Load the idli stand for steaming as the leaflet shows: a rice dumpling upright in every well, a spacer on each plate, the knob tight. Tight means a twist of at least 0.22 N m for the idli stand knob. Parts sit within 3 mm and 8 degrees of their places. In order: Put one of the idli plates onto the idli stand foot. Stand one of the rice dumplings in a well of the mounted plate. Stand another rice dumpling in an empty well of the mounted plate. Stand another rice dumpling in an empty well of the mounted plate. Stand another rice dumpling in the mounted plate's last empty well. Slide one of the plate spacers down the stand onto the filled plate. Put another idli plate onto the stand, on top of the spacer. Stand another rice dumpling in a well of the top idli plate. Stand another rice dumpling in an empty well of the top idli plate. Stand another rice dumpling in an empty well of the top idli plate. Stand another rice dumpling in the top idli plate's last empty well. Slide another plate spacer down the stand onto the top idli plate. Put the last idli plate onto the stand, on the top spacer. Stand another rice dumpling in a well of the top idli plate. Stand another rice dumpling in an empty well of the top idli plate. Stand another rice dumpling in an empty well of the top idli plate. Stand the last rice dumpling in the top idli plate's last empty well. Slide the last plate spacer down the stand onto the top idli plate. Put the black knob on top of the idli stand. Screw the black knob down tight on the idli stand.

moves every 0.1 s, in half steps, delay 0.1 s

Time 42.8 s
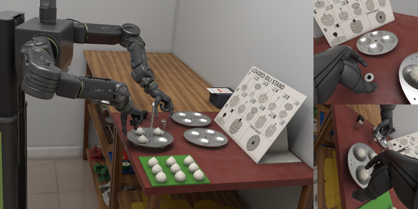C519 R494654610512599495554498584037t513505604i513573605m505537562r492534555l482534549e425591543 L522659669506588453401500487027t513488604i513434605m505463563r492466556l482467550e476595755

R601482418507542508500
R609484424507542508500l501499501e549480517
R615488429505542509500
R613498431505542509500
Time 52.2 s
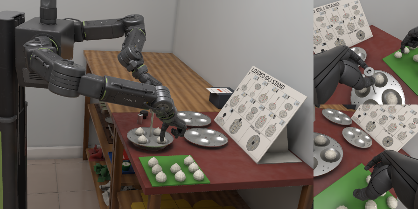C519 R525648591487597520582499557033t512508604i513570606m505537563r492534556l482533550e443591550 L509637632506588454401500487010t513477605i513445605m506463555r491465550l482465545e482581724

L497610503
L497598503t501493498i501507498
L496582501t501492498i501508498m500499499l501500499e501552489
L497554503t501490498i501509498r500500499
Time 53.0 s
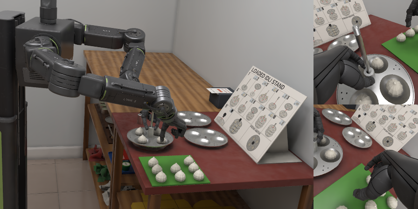C519 R525648591487597520582499557033t512508604i513570606m505537563r492534556l482533550e443591550 L509658632506588453401500487010t512476605i513445605m506462554r491464548l481465543e483594721

Lm500501502
R501500512498502501500t501494500i500506499 Lt500497499i500503499m500500501r500500501l500500501
R508502529498504501500t501492500i500509499 L499500502t500499500i499500500m500500499r500500499l499500499
R515506550498508499500t500493500i500507500 Lt500501500i500499500
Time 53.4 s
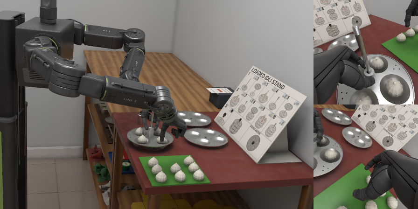C519 R526648592486597520582500557037t513505604i513573605m505537563r492534556l482533550e443591550 L509658632506588453401500487010t513477605i513445605m506463555r492464549l482466544e483594721

R521508565498510499500 Lt500501500i500498500l500500499
R523510572498512499500 Lt500502500i500498500
R526510576498514499500 L499496502t500503500i500497500
R527510578499514498500e548486536 L497492503t500508500i500492500m500500503r500500501l500500501
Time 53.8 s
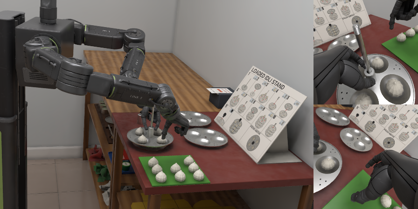C519 R529650602488597519586500552045t512500604i513578606m505537563r492534556l482533550e447590553 L509658633506588453401500487013t512478605i512442606m506463554r492464548l481466543e483594721

R525510578499514498500e549480540 L496484507t500513500i500488500m500500505r500502503l501501504
R525510578499514498500 L494474516t500516500i500484500m500500505r500501505
R525510578498514499500 L496460528t500515500i500486500m500500505l501501502
R525508578498514499500 L504458549502500501500m500501504r500500502l500500501e498468542
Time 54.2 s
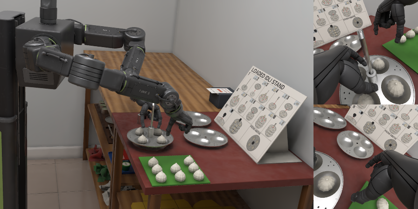C519 R535652616490597520590501544045t512500604i513578606m505537563r492534556l482533550e457586561 L509654634506588453401500487038t512495605i512425606m506463559r492466552l482467547e483592724

R525510578498514499500 L520464573506500500500r500500502l500500502e494464566
R527510578498514499500 L535478598509500502500e490464578
R527510578498512499500 L548494613511500501500r500500502e485474590
R527510578498512499500 L556506621511502503500l500500501e480480589
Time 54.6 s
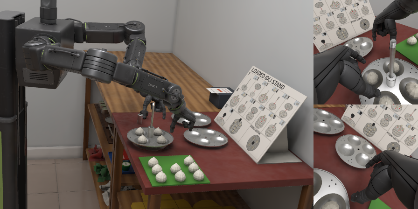C519 R539654627491598519593501537045t512500604i513578606m505537563r492534556l482533550e463584568 L513650646506590456401500487044t512500605i512422606m506464562r492466554l482467549e482588732

R524510576498514499500e543504562 L559512622513502502500r500500501e479490583
R524510576498514499500e541512561 L561516622513502502500e475490578
R524510576499514498500 L561516622513502500500l501500501e475490570
R524510576499514498500 L560518620513502500500
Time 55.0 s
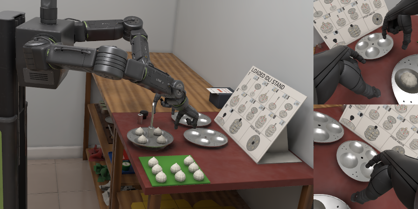C519 R544656641493598519595501530045t512500604i513578606m505537563r492534556l482533550e472584581 L524653669504593463401500489045t512500605i512422606m506464562r492466555l482467549e478584750

R526512576499514498500 L561518622513500500500
R527510578497514497500 L561518622513500500500
R525512578497514497500 L561518622513502500500e479498542
R524510576498514499500 L561518622513502500500e481496535
